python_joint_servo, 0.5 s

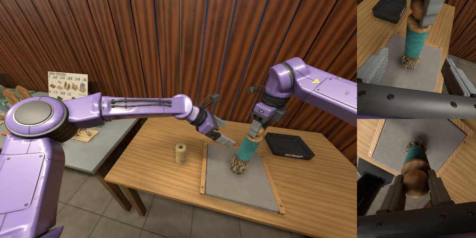R joints 132 46 67 90 75 124 -39, 507 -249 309, 0 0 -100, 59 -81 0, 40. L joints 124 22 67 96 -13 -34 144, 494 -133 297, 8 -84 -54, -99 -10 0, 94. Torso joints 615. Base. Camera 135 6 625, 79 11 -61, 13 -99 0
right.servo_j([2.309, 0.802, 1.173, 1.568, 1.307, 2.159, -0.683])
right.gripper.move(0.040)
left.servo_j([2.163, 0.392, 1.165, 1.667, -0.233, -0.591, 2.511])
left.gripper.move(0.094)
torso.move(0.615)
base.move(0.000, 0.000, 0.000)

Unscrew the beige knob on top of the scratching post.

right.servo_j([2.368, 0.780, 1.095, 1.563, 1.383, 2.106, -1.969])
right.gripper.move(0.030)
left.servo_j([2.163, 0.393, 1.165, 1.668, -0.233, -0.591, 2.510])
